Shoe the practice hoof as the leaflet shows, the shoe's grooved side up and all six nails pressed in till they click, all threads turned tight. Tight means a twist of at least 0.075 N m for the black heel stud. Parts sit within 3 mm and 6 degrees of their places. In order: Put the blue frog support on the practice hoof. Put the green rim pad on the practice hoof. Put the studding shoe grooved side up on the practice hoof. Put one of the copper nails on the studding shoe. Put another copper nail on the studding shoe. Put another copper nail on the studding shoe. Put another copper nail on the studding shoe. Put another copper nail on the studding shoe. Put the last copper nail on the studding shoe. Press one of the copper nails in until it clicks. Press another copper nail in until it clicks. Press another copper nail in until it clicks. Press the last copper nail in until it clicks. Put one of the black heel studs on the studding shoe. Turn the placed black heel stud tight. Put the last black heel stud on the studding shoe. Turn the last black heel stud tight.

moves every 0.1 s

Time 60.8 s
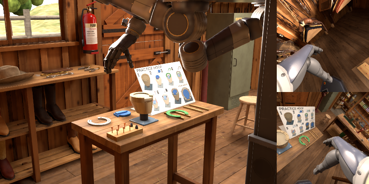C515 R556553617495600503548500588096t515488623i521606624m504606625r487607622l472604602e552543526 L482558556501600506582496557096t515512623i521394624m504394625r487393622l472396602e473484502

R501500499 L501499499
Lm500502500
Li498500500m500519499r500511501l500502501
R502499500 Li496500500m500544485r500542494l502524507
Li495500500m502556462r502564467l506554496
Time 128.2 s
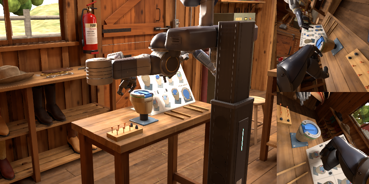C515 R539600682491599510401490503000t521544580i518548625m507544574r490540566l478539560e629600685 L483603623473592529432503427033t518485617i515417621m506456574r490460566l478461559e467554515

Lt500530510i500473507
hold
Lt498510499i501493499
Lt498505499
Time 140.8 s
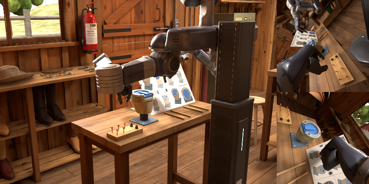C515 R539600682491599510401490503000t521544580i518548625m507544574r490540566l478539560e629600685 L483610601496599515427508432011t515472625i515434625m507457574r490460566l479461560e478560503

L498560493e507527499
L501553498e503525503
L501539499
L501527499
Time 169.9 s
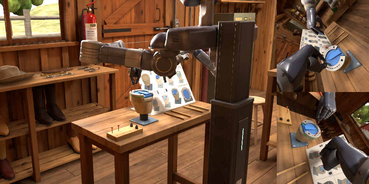C515 R539600683491599510401490503000t521544580i518548625m507544574r490540566l478539560e629600685 L494597659496599515427507432000t515463624i516445625m506455564r490458558l478458552e453543562

L490500494
L491500495
L495501497
L499502499
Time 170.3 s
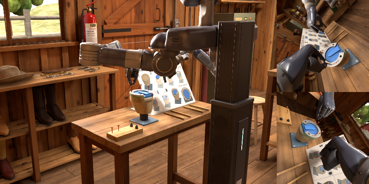C515 R539600683491599510401490503000t521544580i518548625m507544574r490540566l478539560e629600685 L491597657496599515427507432000t515463624i516445625m506455564r490458558l478458552e453545559

L501504500e500499501
L501505499
L501506499
L501507499
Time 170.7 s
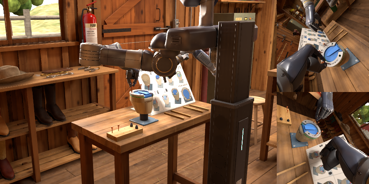C515 R539600683491599510401490503000t521544580i518548625m507544574r490540566l478539560e629600685 L491600657496599515427507432000t515463624i516445625m506455564r490458558l478458552e453545560

L501507499
L501507499
L501505499501500500500
L501503499
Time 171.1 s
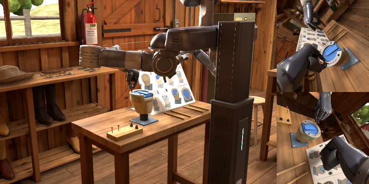C515 R539600683491599510401490503000t521544580i518548625m507544574r490540566l478539560e629600685 L491603657496599516427507433000t515463624i516445625m506455564r490458558l478458552e453547560

L500502499
Lt499494498i501507498r500499499
hold
hold
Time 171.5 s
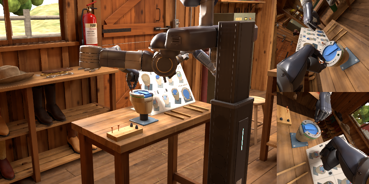C515 R539600683491599510401490503000t521544580i518548625m507544574r490540566l478539560e629600685 L491603657496599516427507433000t514463624i516445625m506455564r490458557l478458552e453547560

hold
Lt501497499i501503499
Lt501500500i500499500
Lt500501500i500498500
Lt500503500i499497500
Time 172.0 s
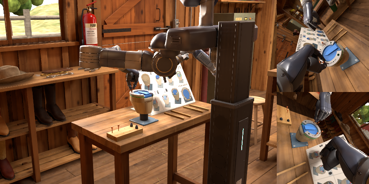C515 R539600683491599510401490503000t521544580i518548625m507544574r490540566l478539560e629600685 L491603657496599516427507433000t514464624i516443626m506455564r490458557l478458552e453547560

Lt500504500i499496500
Lt500507500i499492500m500500502r500500502l500500502
Lm500502504r500502503l500502504
Lt501504500m500502505r500502506l500501503
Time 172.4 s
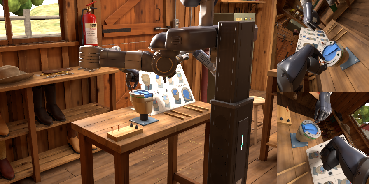C515 R539600683491599510401490503000t521544580i518548625m507544574r490540566l478539560e629600685 L491603657496599516427507433009t514470624i515437625m507456566r490458559l478459554e453547560

Lm500500503r500501505l501502504
Lm500500502r500500504l501501504
Lm500500502r500500502
Lm500500502r500500502
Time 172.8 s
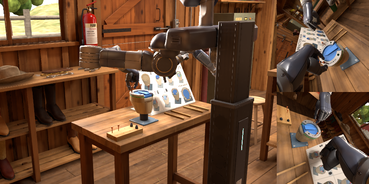C515 R539600683491599510401490503000t521544580i518548625m507544574r490540566l478539560e629600685 L491603657496599516427507433011t515471624i515435626m507457570r490459564l479461558e453547560

L500494496m500500502l500500501
L498485492m500500502e501490493
L493485479m500500502r500500501
L487496459m500500502
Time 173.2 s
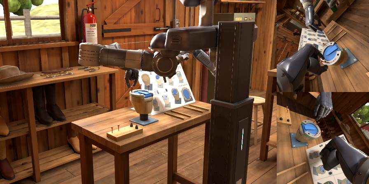C515 R539600683491599510401490503000t521544580i518548625m507544574r490540566l478539560e629600685 L490599653495599516427507433011t515472624i515434626m507457572r490460566l478461559e453545554

L483505444e507509442
L480507440m499499502e514509439
Re500499500 L480511439499500500500e519514440
L481515441e524519443
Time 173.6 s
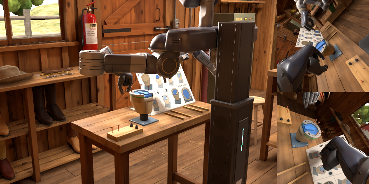C515 R539600682491599510401490503000t521544580i518548625m507544574r490540566l478539560e629600686 L482602627495599516427507432011t515472624i515434626m506457574r490460566l478461559e460550527

L483524446e527519452
L486537454e526521462
L490547469e518525479
L495553486e508528495
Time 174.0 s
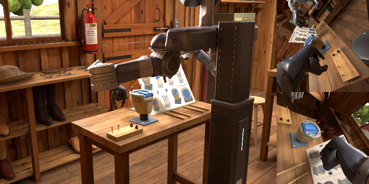C515 R539600682491599510401490503000t521544580i518548625m507544574r490540566l478539560e629600685 L476618607496599516427508432011t515472624i515434626m506456574r490460566l478461559e471560510

L500550497e501525505
L501538499499500500500
L501526499
L501519499
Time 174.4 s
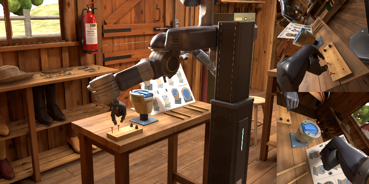C515 R539600683491599510401490503000t521544580i518548625m507544574r490540566l478539560e629600685 L475636607496599515427507432011t515472624i515434626m506456575r490460566l478461559e472570511

L501512499
L501504500
hold
hold
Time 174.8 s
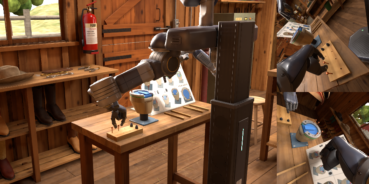C515 R539600682491599510401490503000t521544580i518548625m507544574r490540566l478539560e629600685 L475639607496599515427507432011t515472624i515434626m506456575r490460566l478461559e473572511

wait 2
Lt500496501i500505500
hold
Lt500496500i500506500
Lt500494500i501506500
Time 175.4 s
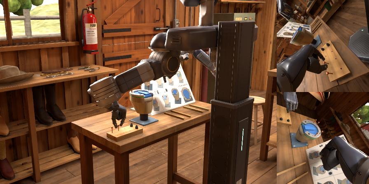C515 R539600682491599510401490503000t521544580i518548625m507544574r490540566l478539560e629600685 L475639607496599515427507432005t515468625i515439626m506456575r490460566l478461559e473572511

Lt500494500i501506500
Li501506500
Lt500495500i500506500
Lt500496499i500504499m500500499
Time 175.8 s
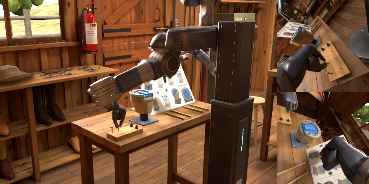C515 R539600682491599510401490503000t521544580i518548625m507544574r490540566l478539560e629600685 L475639607496599515427507432000t515464625i516444626m506456575r490460566l478461559e473572511

Lt501492497i501508497m501500497r500500497l501500498
hold
Lt501489497i502510497m500500497r500500497l501500497
Lm500500497r500500497l501500497
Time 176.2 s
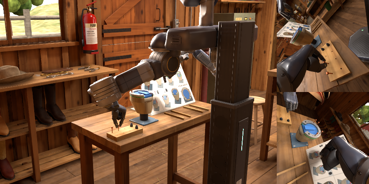C515 R539600682491599510401490503000t521544580i518548625m507544574r490540566l478539560e629600685 L475639607496599515427507432000t515463625i516445626m507456572r490460563l479461557e473572511

Lm500500497r500500497
hold
Lm500500497r500500497l500499498
hold
hold
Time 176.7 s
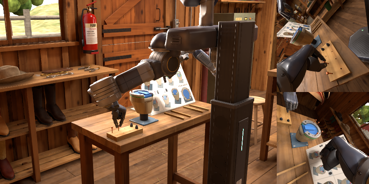C515 R539600682491599510401490503000t521544580i518548625m507544574r490540566l478539560e629600685 L475639607496599515427507432000t515463625i517445626m506456567r490460559l479460554e473572511

Lm500500497r500499499l500499499
hold
hold
L501493500r499499499l500499499
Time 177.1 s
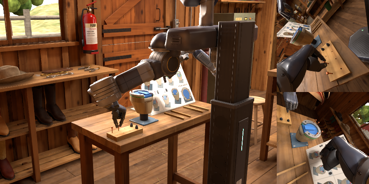C515 R539600682491599510401490503000t521544580i518548625m507544574r490540566l478539560e629600685 L475639607496599515427507432000t515463625i517445626m506456564r490459558l479459553e473572511

L501481500e497488500
L501467499e497480497
L501456499e498476496
L501447501e498475497
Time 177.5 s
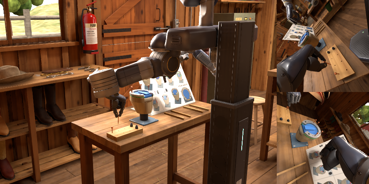C515 R539600682491599510401490503000t521544580i518548625m507544574r490540566l478539560e629600685 L475622607496599515427507432000t515462625i517445626m506456564r490458558l478458552e472564510

L502441502e497471500
L507444511e491471508
L516452527e483472522
L523464540e476475536
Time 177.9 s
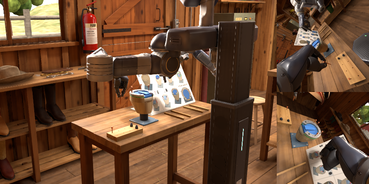C515 R539600682491599510401490503000t521544580i518548625m507544574r490540566l478539560e629600686 L480600615495599514427507432000t515462625i517445626m506456564r490458558l478458552e468551514

L528478549t502490497m500499500e473481549
L530489553e475482556
L531495554e480483562
L531497554e485487563
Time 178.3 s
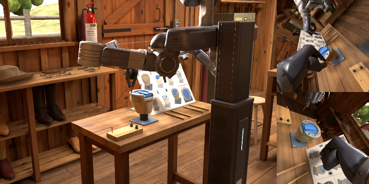C515 R539600683491599510401490503000t521544580i518548625m507544574r490540566l478539560e629600685 L492595639496599514426506433000t515463625i517445626m506455564r490458558l478458552e457542538

L531498554e491490564
L530499553e498490564
L528499550e504492561
L523501540e506497548
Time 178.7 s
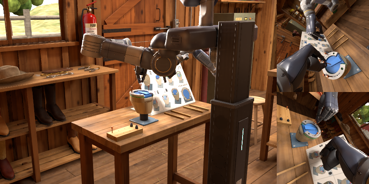C515 R539600683491599510401490503000t521544580i518548625m507544574r490540566l478539560e629600685 L505594662496599514426506433000t515463625i517445626m506455564r490458558l478458552e455537566

L515506525e505502531
L506507512e502504515
L501504503e500504505
Le500502501
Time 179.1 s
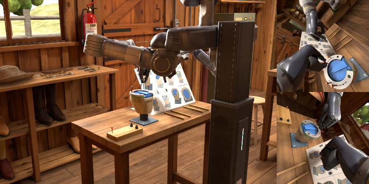C515 R539600683491599510401490503000t521544580i518548625m507544574r490540566l478539560e629600685 L507597667496599514427507432000t515463625i517445626m506455564r490458558l478458552e456537575

hold
hold
hold
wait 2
Lt503491497
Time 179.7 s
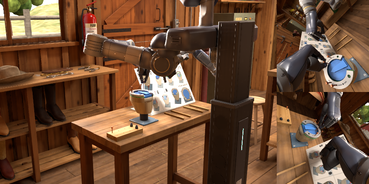C515 R539600683491599510401490503000t521544580i518548625m507544574r490540566l478539560e629600685 L507597667496599515427507432000t515463625i517445626m506455564r490458558l478458552e456537574

hold
hold
hold
L502500505501500499500
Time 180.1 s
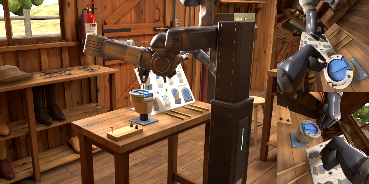C515 R539600683491599510401490503000t521544580i518548625m507544574r490540566l478539560e629600685 L507597668496599515427507432000t516463625i517445626m506455564r490458558l478458552e456537574

L504500512501500497500
L505500515501500497500
L505501513501500498500
L503501507
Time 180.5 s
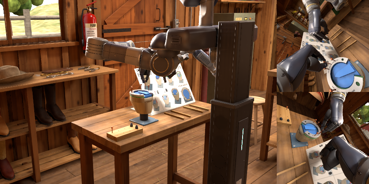C515 R539600683491599510401490503000t521544580i518548625m507544574r490540566l478539560e629600685 L509597674500599516427511432000t516463625i517445626m506455564r490458558l478458552e456541579

L501502501500500499500
L500503498
L500504498t500491497
L500506499
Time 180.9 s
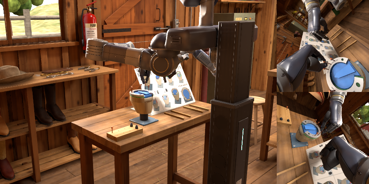C515 R539600683491599510401490503000t521544580i518548625m507544574r490540566l478539560e629600685 L509599674500599516427511432000t516463625i517445626m506455564r490458558l478458552e456543580

L500507499e500501501
L500507499
L501507499
L501506499
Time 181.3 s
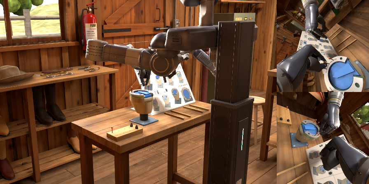C515 R539600683491599510401490503000t521544580i518548625m507544574r490540566l478539560e629600685 L509602674500599516427511432000t515463625i517445626m506455564r490458558l478458552e456544580

L500504499
hold
hold
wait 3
Lt501495499i500505498
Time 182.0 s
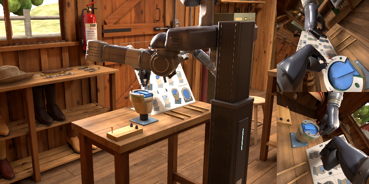C515 R539600683491599510401490503000t521544580i518548625m507544574r490540566l478539560e629600685 L509603674500599516427511433000t515463625i517445626m506455564r490458558l478458552e456544581

Lt501500500i500501500
Lt500502500i500498500
Lt500503500i500497500
Lt500504500i500496500
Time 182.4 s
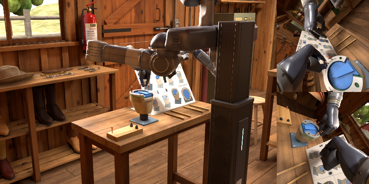C515 R539600683491599510401490503000t521544580i518548625m507544574r490540566l478539560e629600685 L509603674500599516427511433001t515465625i516443626m506455564r490458558l478458552e456544581

Lt500507499i499491499m500500502r500500502l500501501
Li499492499m500501505r501502503l500502504
Lt500504500m500500504r500501506l500501503
Li499498500m500501506r500501505l501501505
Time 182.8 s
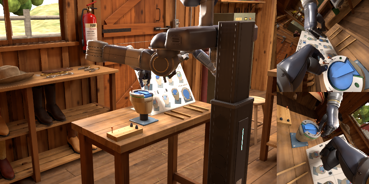C515 R539600683491599510401490503000t521544580i518548625m507544574r490540566l478539560e629600685 L509603674500599516427511432011t515472624i516435625m507456569r490460562l478460555e456544581

Lm500501505r500500504l501501504
hold
Lr500500502
L500494497m500500501l500500501
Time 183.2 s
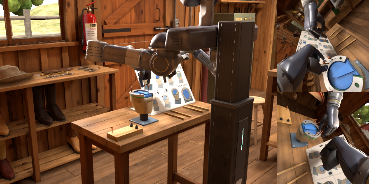C515 R539600683491599510401490503000t521544580i518548625m507544574r490540566l478539560e629600685 L509603674500599516427511432011t515472625i515434626m507457573r490460565l479461559e456544581

L498484493
L491482481e496492481
L480489464500500501500e492496462
L472496452e491502447
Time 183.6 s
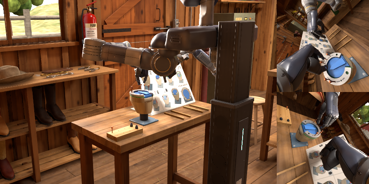C515 R539600683491599510401490503000t521544580i518548625m507544574r490540566l478539560e629600685 L503597663499599516427510432011t515472625i515434626m507457574r490460566l478461560e454541570

L469498447e495505441
L469499445e500509438
L470499445500500501500e506511439
L470499446e512510441
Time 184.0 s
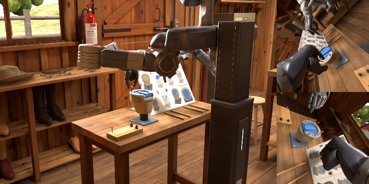C515 R539600682491599510401490503000t521544580i518548625m507544574r490540566l478539560e629600685 L489597639499599517427510432011t515472625i515434626m507457574r490460566l478461560e455545542

L470499446499501501500e517510444
L470500446e521511447
L469502446499500501500e524513453
L470510448e526515457
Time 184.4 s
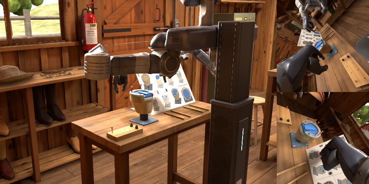C515 R539600682491599510401490503000t521544580i518548625m507544574r490540566l478539560e629600685 L476598615497599516427509432011t515472625i515434626m507457574r490460566l478461560e465550518

L472521451499500501500e526518465
L478535462e520519476
L487550477e512523488
L494556489499500501500e505527499
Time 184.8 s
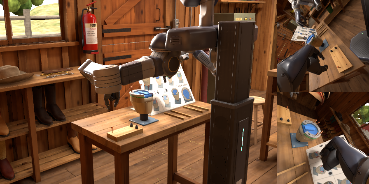C515 R539600682491599510401490503000t521544580i518548625m507544574r490540566l478539560e629600686 L468616600497599516427509432011t515472625i515434626m507457574r490460566l478461560e475559506

L498556496e502527503
L501548499499500501500
L502535499
L501524499
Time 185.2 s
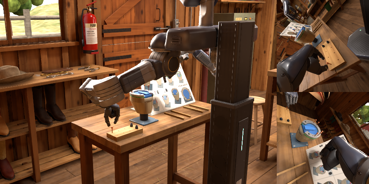C515 R539600682491599510401490503000t521544580i518548625m507544574r490540566l478539560e629600685 L468635600496599515427507433011t515472625i515434626m507457574r490460566l478461560e476570507

L501517500500500501500
L501510500
L501504499
hold
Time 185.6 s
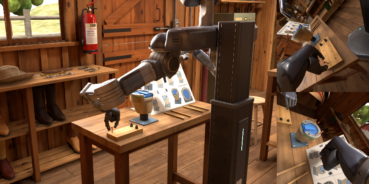C515 R539600682491599510401490503000t521544580i518548625m507544574r490540566l478539560e629600685 L468639599496599515426507433011t515472625i515434626m507457574r490460566l478461560e476573508

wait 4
L501499500
L501499501
hold
hold
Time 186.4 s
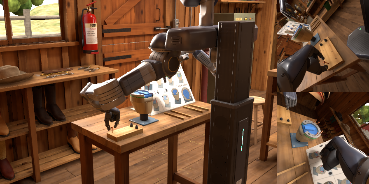C515 R539600682491599510401490503000t521544580i518548625m507544574r490540566l478539560e629600685 L468639600496599515426507433011t515472625i515434626m507457574r490460566l478461560e476573508

hold
Lt500494500i501506500
hold
Lt500494500i501506500
Lt500494500i500506500
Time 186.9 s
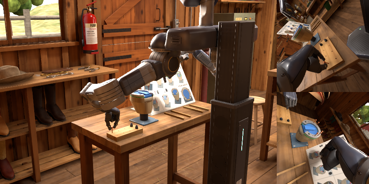C515 R539600682491599510401490503000t521544580i518548625m507544574r490540566l478539560e629600685 L468639600496599515426507433002t515466625i516440626m507457574r490460566l478461560e476573508

Lt500494500i500506500
Lt500494500i501506500
Lt500498499i501504499
Lt500494497i501507497m500500499r500500499l501500499
